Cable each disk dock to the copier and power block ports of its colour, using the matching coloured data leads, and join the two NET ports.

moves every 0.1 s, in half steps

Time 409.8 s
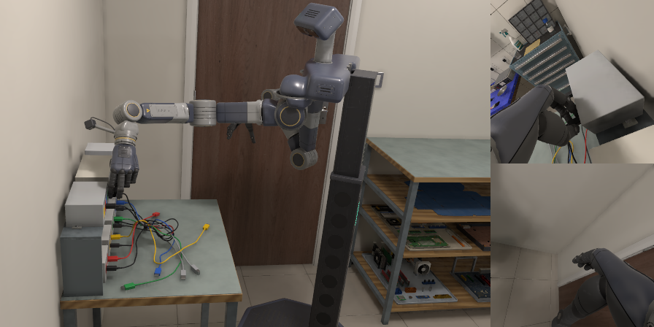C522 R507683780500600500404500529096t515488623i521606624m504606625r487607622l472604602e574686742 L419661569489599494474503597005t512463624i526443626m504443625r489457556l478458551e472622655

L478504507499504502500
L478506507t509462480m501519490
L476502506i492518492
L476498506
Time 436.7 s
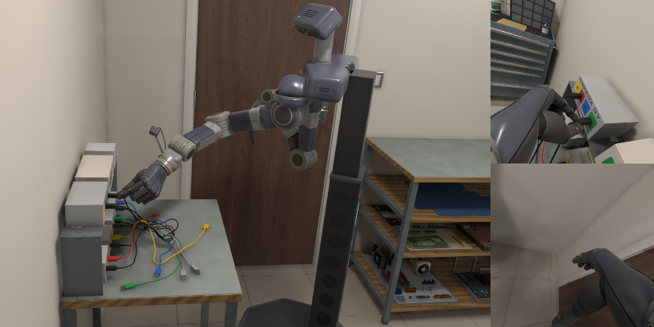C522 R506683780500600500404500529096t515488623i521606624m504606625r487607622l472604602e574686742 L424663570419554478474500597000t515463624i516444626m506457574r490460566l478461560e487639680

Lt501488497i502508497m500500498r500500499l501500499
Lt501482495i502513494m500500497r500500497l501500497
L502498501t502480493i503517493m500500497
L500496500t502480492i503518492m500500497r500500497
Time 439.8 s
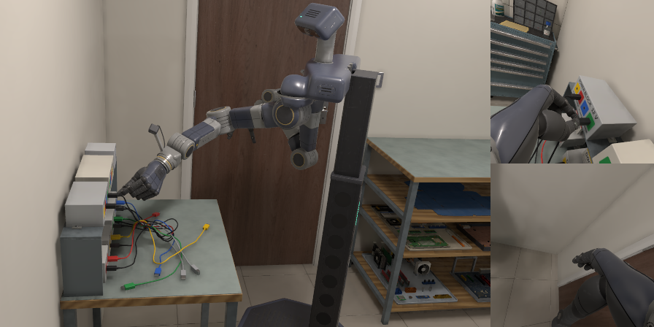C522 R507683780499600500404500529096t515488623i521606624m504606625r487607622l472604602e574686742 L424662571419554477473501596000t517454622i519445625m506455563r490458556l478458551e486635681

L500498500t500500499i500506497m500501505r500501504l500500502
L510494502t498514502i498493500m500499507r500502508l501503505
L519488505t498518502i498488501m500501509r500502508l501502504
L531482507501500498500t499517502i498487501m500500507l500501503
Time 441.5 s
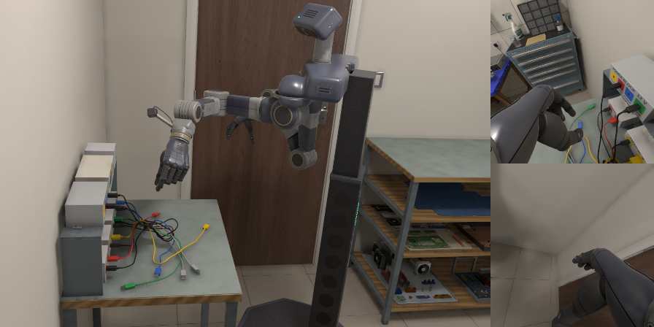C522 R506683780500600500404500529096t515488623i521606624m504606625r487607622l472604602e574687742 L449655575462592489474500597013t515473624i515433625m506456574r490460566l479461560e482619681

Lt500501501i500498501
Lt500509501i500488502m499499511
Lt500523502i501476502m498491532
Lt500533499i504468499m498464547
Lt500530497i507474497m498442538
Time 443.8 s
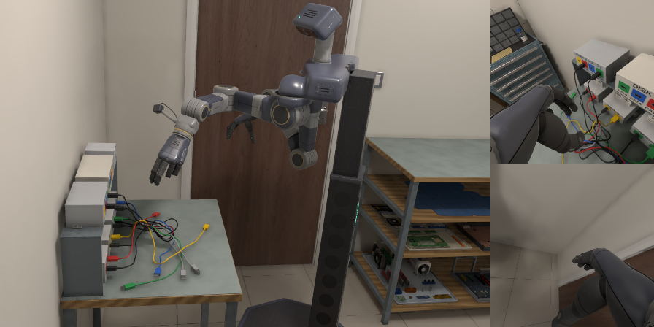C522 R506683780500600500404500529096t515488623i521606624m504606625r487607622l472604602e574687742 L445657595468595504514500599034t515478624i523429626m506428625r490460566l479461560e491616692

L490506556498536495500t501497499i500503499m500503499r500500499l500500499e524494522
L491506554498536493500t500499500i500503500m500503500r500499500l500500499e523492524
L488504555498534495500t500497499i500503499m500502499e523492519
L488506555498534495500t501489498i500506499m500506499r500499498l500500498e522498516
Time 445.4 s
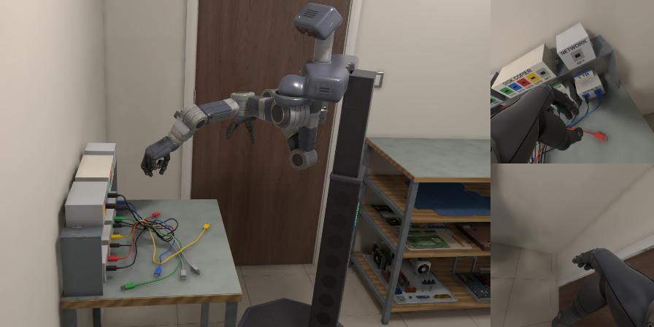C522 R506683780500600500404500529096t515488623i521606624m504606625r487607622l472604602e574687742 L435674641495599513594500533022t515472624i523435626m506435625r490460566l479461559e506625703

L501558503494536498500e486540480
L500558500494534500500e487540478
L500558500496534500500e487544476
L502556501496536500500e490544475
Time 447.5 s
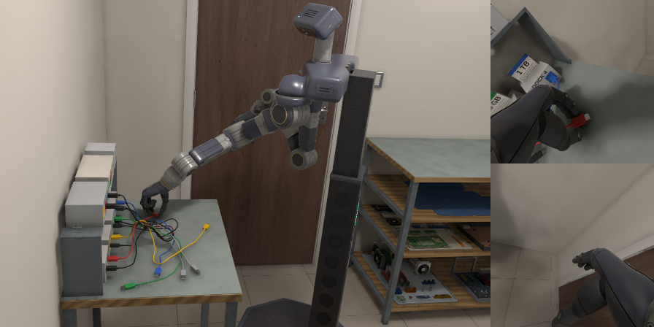C522 R506683780500600500404500529096t515488623i521606624m504606625r487607622l472604602e574686742 L436712642501600503595500470023t515472624i523434625m506434625r490460566l479461559e504650690

L501510498
hold
hold
hold
L504498501490498505500
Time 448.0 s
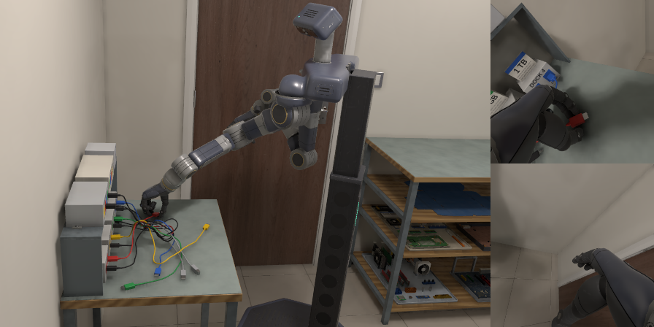C522 R507683780500600500404500529096t515488623i521606624m504606625r487607622l472604602e574686742 L436713642501600503596500470023t515472624i523434625m506434625r490460566l479461559e504651689

L505496504478496507500
L504494506474496507500t499501500
L502494505476498506500t499500500
L503496503486500503500
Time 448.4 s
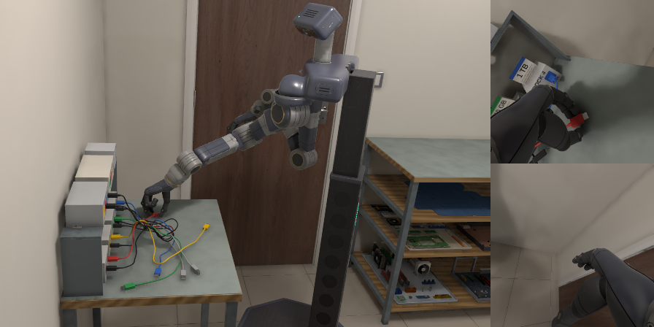C522 R507683780500600500404500529096t515488623i521606624m504606625r487607622l472604602e574686742 L436712642496599485596500473024t515473624i523434625m506434625r490460566l479461559e513652695

hold
hold
hold
Lt500496500i500503500m500504500
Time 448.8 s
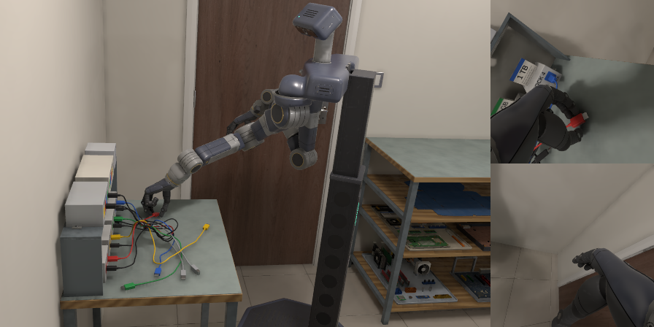C522 R506683780500600500404500529096t515488623i521606624m504606625r487607622l472604602e574686742 L436712642496599484596500472023t515473624i523434625m506434625r490460566l479461559e514653695

Lt500495500m500505500
Lt500495500i500503500m500505500
Lt500495500i500504500m500505500
Lt500498500m500505500
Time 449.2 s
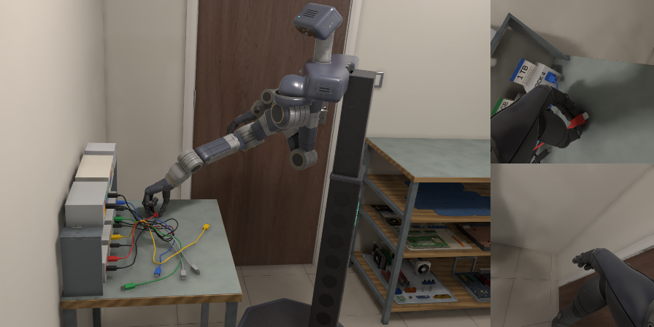C522 R507683780500600500404500529096t515488623i521606624m504606625r487607622l472604602e574686742 L436712642496599484596500472016t515468625i523437625m506438625r490460566l479461559e514653695

Lt500501500i500502501m500500499
Lt501495498i500500499m500502498r500500499
Lt501489497i500502499m500503498r500500497l500499498
Lt501486496i499504498m500505498l501500497
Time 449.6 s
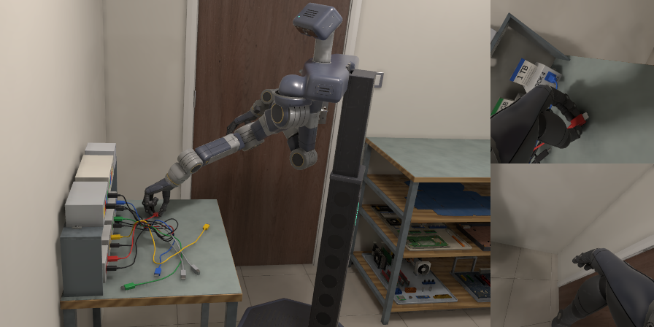C522 R506683780500600500404500529096t515488623i521606624m504606625r487607622l472604602e574686742 L436712642496599484596500472014t515467624i524438625m506439625r490460565l478461559e514652695

Lt501488497r500500497l501499497
Lt501490497m500506498r500500497l501499498
Lr500500497l501500498
Li500505498r500500497l500500498
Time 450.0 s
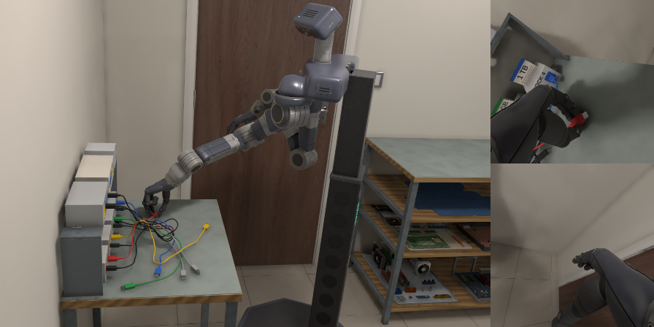C522 R506683780500600500404500529096t515488623i521606624m504606625r487607622l472604602e574686742 L436712642496599484596500472013t515466624i523438625m507439625r490460561l479460555e514652695

hold
Lr500500497l500500498
L501498498t501487496i499506499m499507497l500499498
L501494496t502480492i498509497m499511495r500499498
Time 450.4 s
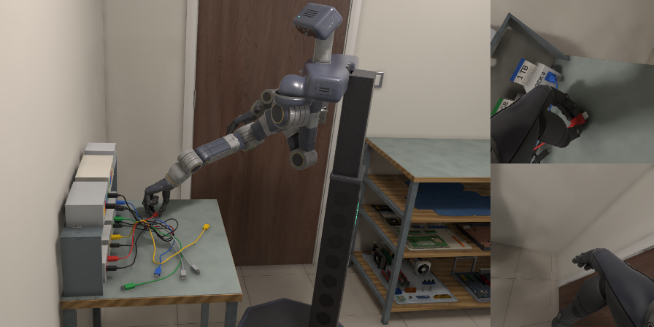C522 R506683780500600500404500529096t515488623i521606624m504606625r487607622l472604602e574686742 L436712642496599484596500472013t515466624i524438625m507439625r491460559l479460553e514652695

L501490496499498502500t502478492i498511497m499512495l500499499e496490505
L501488496502490501500t502477491i498511496l500499499
L501484496503480499500r499499499
L502478494503472499500
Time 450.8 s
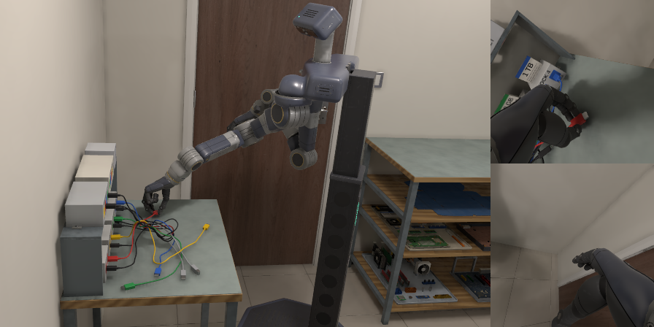C522 R506683780500600500404500529096t515488623i521606624m504606625r487607622l472604602e574686742 L436709641497599484598500480011t515466624i523439625m506440625r490459557l478458552e513649697

L505474493502468501500r499499499l500500499
L505470491504464501500
L507468492504464500500e493444525
L509464488504464500500r500498499e490440522
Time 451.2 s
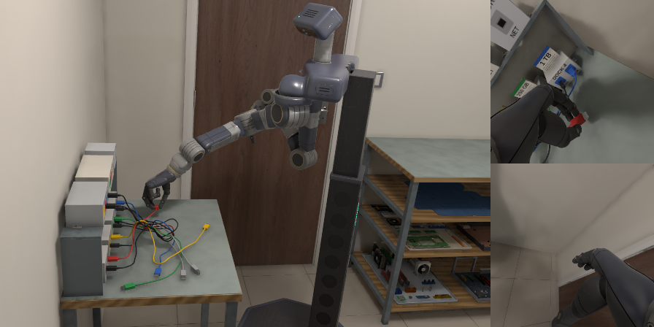C522 R507683780500600500404500529096t515488623i521606624m504606625r487607622l472604602e574686742 L437703640501599487600500507011t515466624i523439625m506440625r490458556l478458551e513639702

L507460486504466501500e491442518
L509460482502466501500
L509460480502464501500
L509460480504464501500
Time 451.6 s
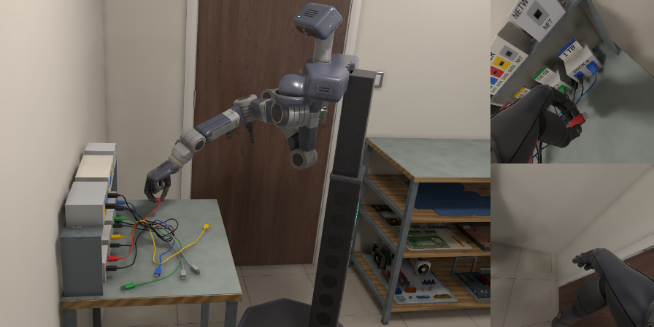C522 R506683780500600500404500529096t515488623i521606624m504606625r487607622l472604602e575686742 L438695637503599489595500530011t515466624i523439625m506440625r490457556l478458551e511627706

L508460479504464501500
L506460477503464503500
L506460477503466503500e491452501
L509460476504466501500
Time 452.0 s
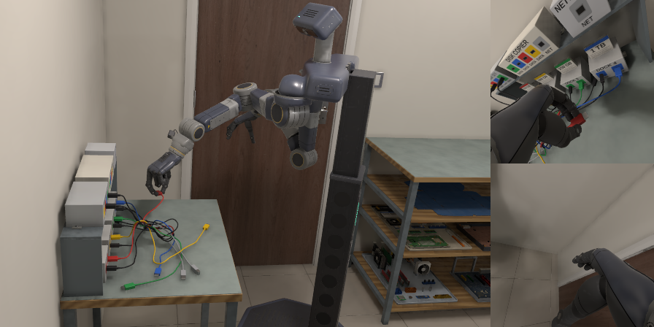C522 R506683780500600500404500529096t515488623i521606624m504606625r487607622l472604602e574686742 L440686632503600494582501558011t515466624i523439625m506440625r490457556l478458551e509615706

L507462475501464503500
L507462475501464503500
L507462475503466503500
L504464472503464503500
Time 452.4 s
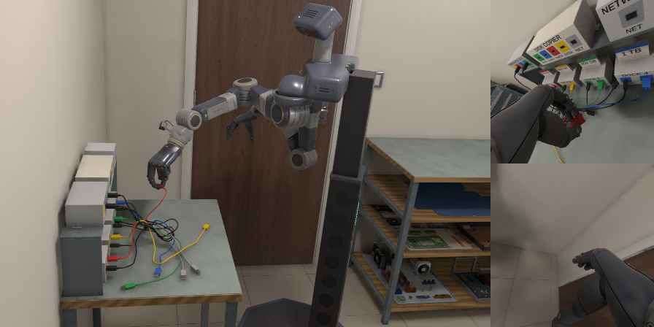C522 R506683780500600500404500529096t515488623i521606624m504606625r487607622l472604602e574687742 L441677627502600496563501578011t515466624i523439625m506440625r490457556l478458551e508612706

L505466470500464504500e488500493
L505466470500464504500
L502464471502464505500
L501466468500464504500
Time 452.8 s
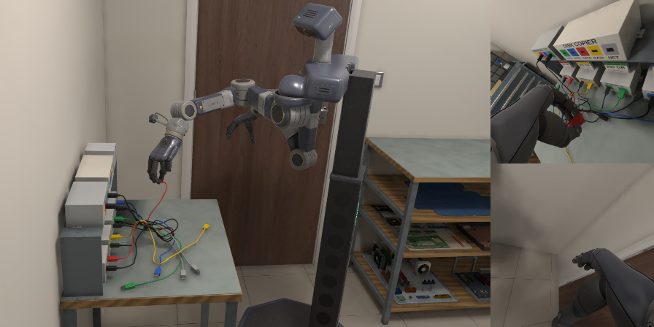C522 R506683780500600500404500529096t515488623i521606624m504606625r487607622l472604602e574687742 L441669621500600498539502592011t515466624i523439625m506439625r490457556l478458551e505613704

L501470468500466504500t501478491
L498472470500466504500
L493476472500464504500e470500478
Re500498500 L489482472500464504500e468504476
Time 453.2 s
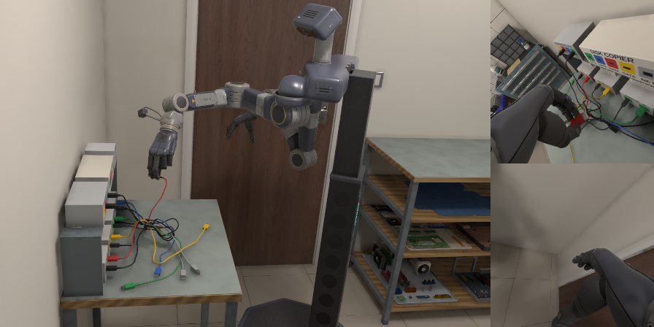C522 R507683780500600500404500529096t515488623i521606624m504606625r487607622l472604602e574687742 L440663614497600497512503599011t514465624i523439625m506439625r490457556l478458551e499614700

L487486476500466506500e469510474
L488492481500466506500e473514475
L488498485500468504500e475512476
L492498488499480502500e480508480
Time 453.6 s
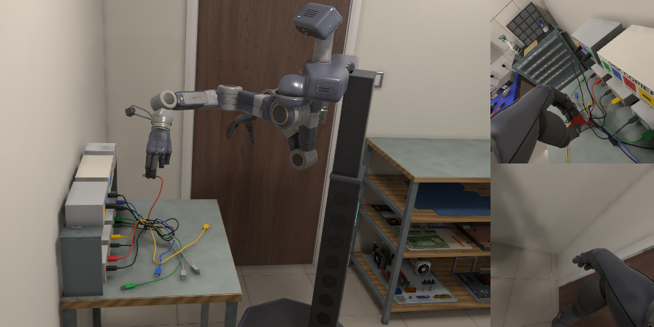C522 R506683780500600500404500529096t515488623i521606624m504606625r487607622l472604602e575686742 L437661610494600496486503599011t514465624i523439625m506439625r490457556l478458551e493617694

L493498491e489498490
Le494500493
hold
Lt503479492m499513494
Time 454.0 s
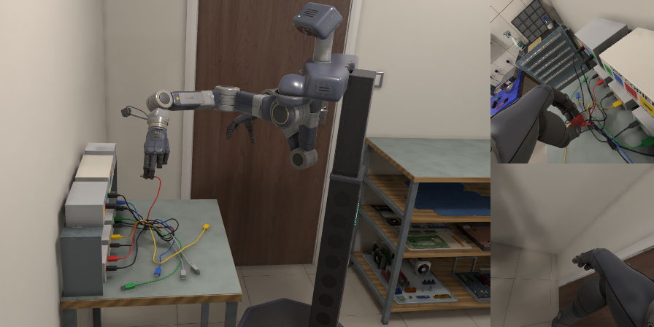C522 R506683780500600500404500529096t515488623i521606624m504606625r487607622l472604602e575686742 L436661609494600496483503598011t514465624i523439625m506439625r490457556l478458551e491617693

hold
L498500499t503477491i499511496
L484500496t502476491i499512496m499513494
L470500495503502499500t502476490
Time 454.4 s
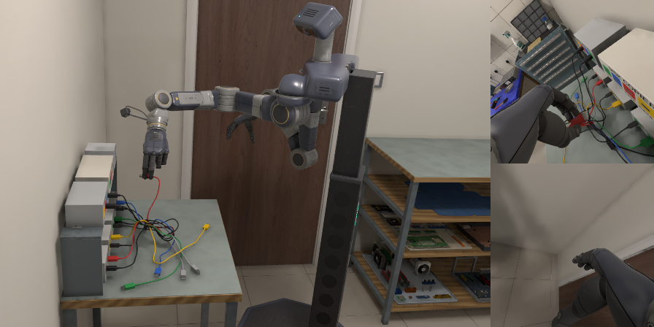C522 R507683780500600500404500529096t515488623i521606624m504606625r487607622l472604602e575686742 L434661609494600496483503599011t515466624i524439625m506440625r490457556l478458551e490617692

L458500493m500514493
L452498491500502500500e473496469
L452498491500502500500e472490466
L454498492501502498500
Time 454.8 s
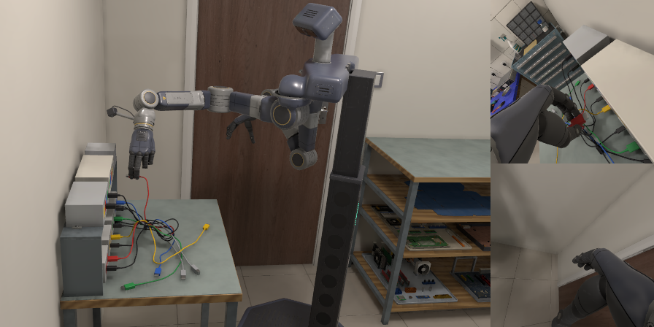C522 R506683780500600500404500529096t515488623i521606624m504606625r487607622l472604602e574687742 L425662607495600496485503599011t514466624i524439625m507440625r490457556l478458551e484616685

L464500493
L474500495
L488498498
hold
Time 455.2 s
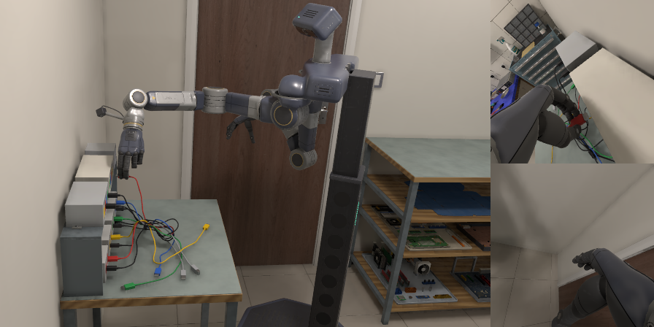C522 R506683780500600500404500529096t515488623i521606624m504606625r487607622l472604602e574687742 L417662606496600497485503599011t514466624i524439625m508440625r490457556l478458551e481616680

hold
Lt504475490i498511496m498514493
L501498498
L494498498
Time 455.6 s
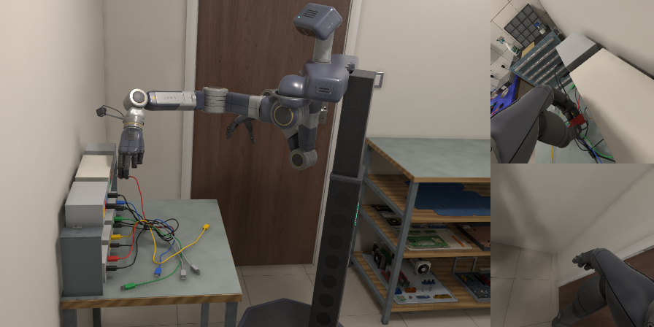C522 R506683780500600500404500529096t515488623i521606624m504606625r487607622l472604602e574687742 L417662606496600497485503599011t515466624i524439625m507440625r490457556l478458551e481616680

L488498498
L488498498
L492498497
L496498499
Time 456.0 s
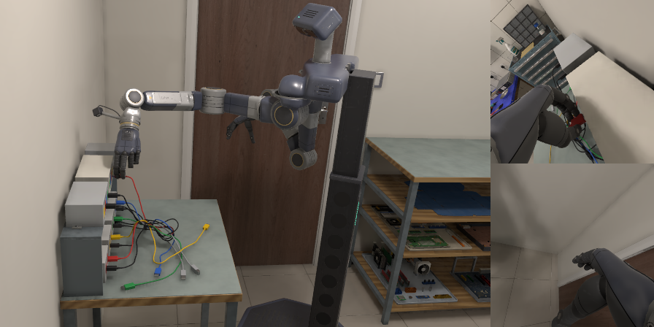C522 R506683780500600500404500529096t515488623i521606624m504606625r487607622l472604602e574687742 L414662606496600497485503599011t515466624i524439625m507440625r490457556l478458551e479616677

L496500499
L496500500
L494500500
L494500500
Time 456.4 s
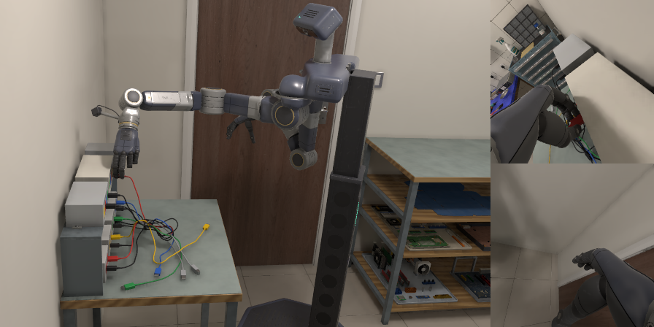C522 R507683780500600500404500529096t515488623i521606624m504606625r487607622l472604602e574687742 L414661605496600497485503599011t514466624i524439625m507440625r490457556l478458551e479616676

L494500500
L494500500
hold
hold
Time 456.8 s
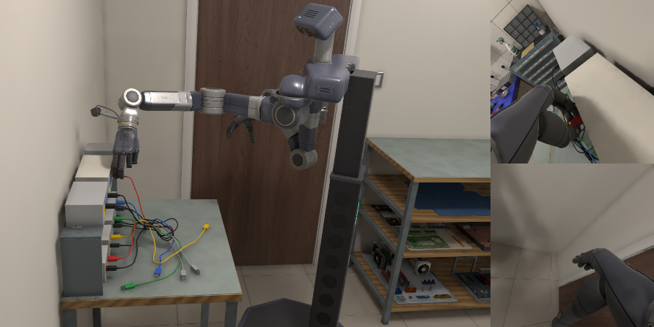C522 R507683780500600500404500529096t515488623i521606624m504606625r487607622l472604602e574687742 L413661605496600497485503599011t514466624i524439625m507440625r490457556l478458551e479616676

L493502502498500510500t506472488i498513495m499515492
L495504502498502518500m499516492
L495506502496502522500e521508531
L494508504495502524500m498516492
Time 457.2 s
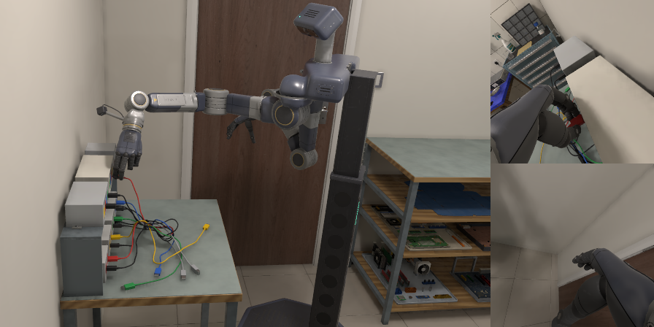C522 R507683780500600500404500529096t515488623i521606624m504606625r487607622l472604602e574686742 L413662605484598494484503599011t514466624i524440625m508440625r490457556l478458551e481617680

L494506504498502518500
L492504504498502510500
L490500503501502498500
L489498502502502488500
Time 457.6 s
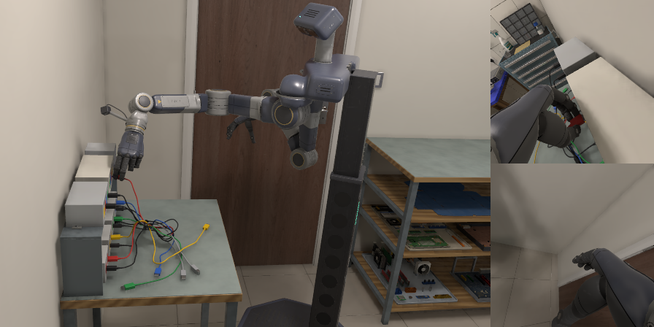C522 R507683780500600500404500529096t515488623i521606624m504606625r487607622l472604602e574686742 L413663605481598494485503599011t513466624i524440625m506440625r490457556l478458551e483619682

L487496501504500484500t508472488
L486496503502500488500
L486498503502502494500
L484500503
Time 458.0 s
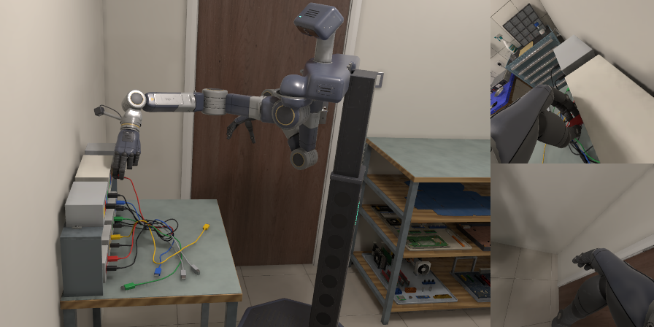C522 R507683780500600500404500529096t515488623i521606624m504606625r487607622l472604602e574686742 L413662605489599495484503599011t513466624i524440625m506440625r490457556l478458551e480617678

L483500505
L483500505
hold
hold
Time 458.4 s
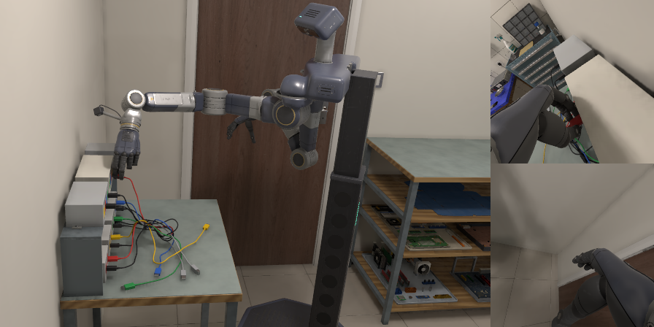C522 R507683780500600500404500529096t515488623i521606624m504606625r487607622l472604602e574686742 L413662605490599495484503599011t513466624i524440625m506439625r490457556l478458551e480617677

L493500502t504478491i498509497m500511495
L500498500t504483494i499506498m500509496
L502498501t503487496i499504499m500507497
Lt503491497i500503499m500506498
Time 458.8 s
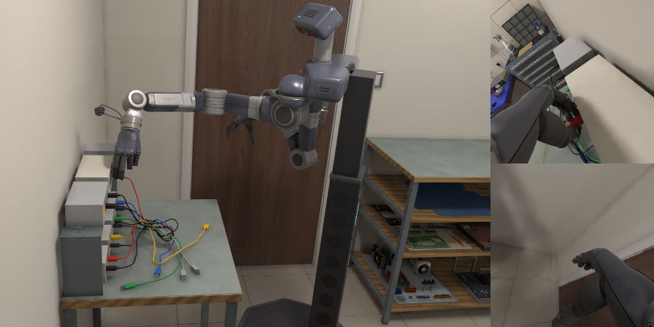C522 R506683780500600500404500529096t515488623i521606624m504606625r487607622l472604602e574686742 L413662605489599496485503599012t513466624i523438625m506439625r490457556l478458551e480617679

L500498500499496502500t502493498i500503499m500505498
L502498501501490503500t502494499i500502500
L504500501502484501500t502495499m500504499r500501501l501500501e493494489
L504500501504478501500t501495499i500501500m500503499r500501502l501501502
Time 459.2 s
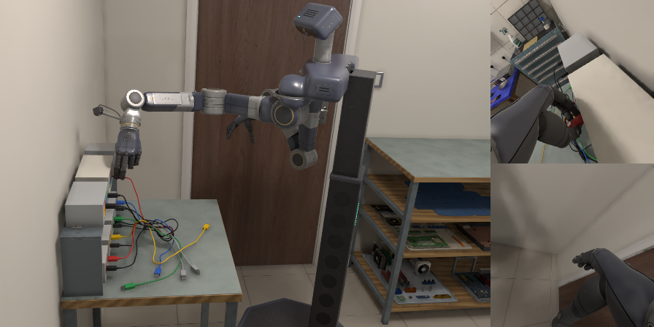C522 R507683780500600500404500529096t515488623i521606624m504606625r487607622l472604602e575686742 L414662606489599495478502597013t514467624i524438625m506439625r490457556l478458551e480617678

L506498500504476501500t501496499r500501503l501501503
L509498499504478501500r500501503
L507498498502486501500m500503499l500501502
Lt501496499r500501502
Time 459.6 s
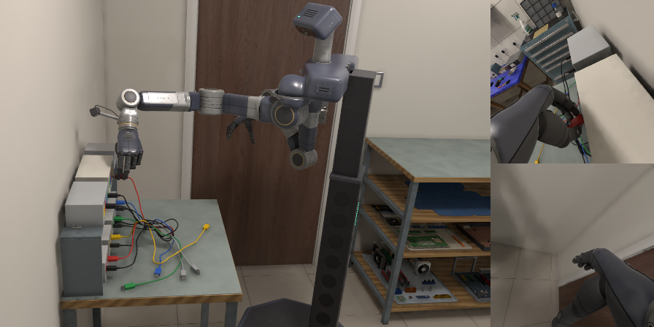C522 R506683780500600500404500529096t515488623i521606624m504606625r487607622l472604602e575686742 L414662606488599496463500593014t514467624i524438625m506439626r490458560l478460554e478616675

Li500501500l500500502
Lt500497499
Lt500494498i499502499r500500501
Lt501486496i499506498m500508497
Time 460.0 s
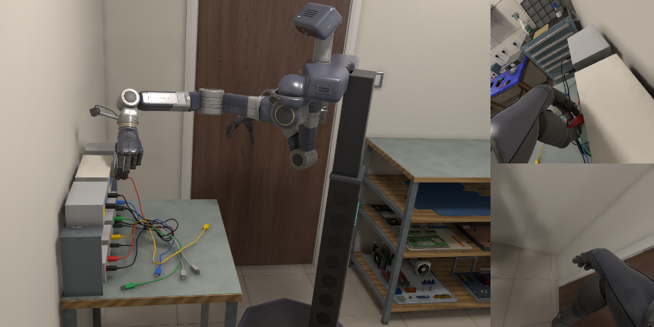C522 R506683780500600500404500529096t515488623i521606624m504606625r487607622l472604602e575686742 L414662606489599496463500593014t514467624i524438625m506439626r490459561l478460556e478616675

Lt502476491i498511496m499512494r500500499l501500499
L500498500t503472489i498513496m499514493r500500497l501499498
L496500499i498513495m499515493
L494500500r500499497l500499498
